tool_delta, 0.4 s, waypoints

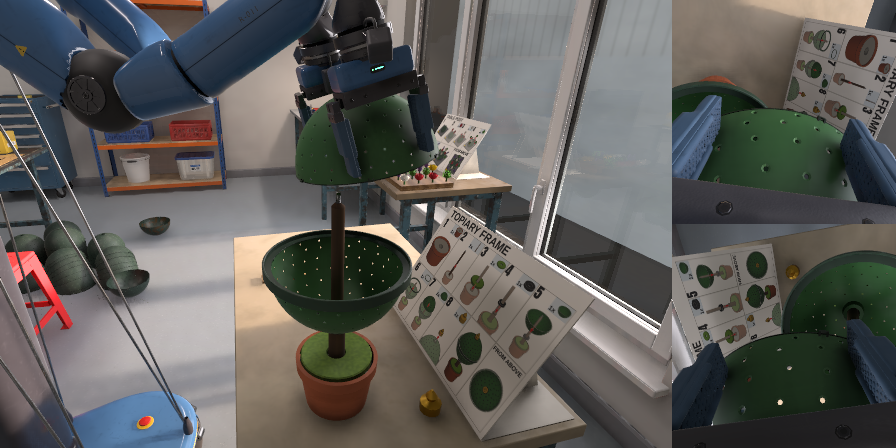R 71 112 506, 28 96 1, -92 27 -27, 94. L 8 117 717, 23 96 15, 93 -26 27, 94. Base. Camera 595, 0 39 92, 100 -1 0

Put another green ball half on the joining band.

R522542520496493487500 L455439505504499488500 B500500500
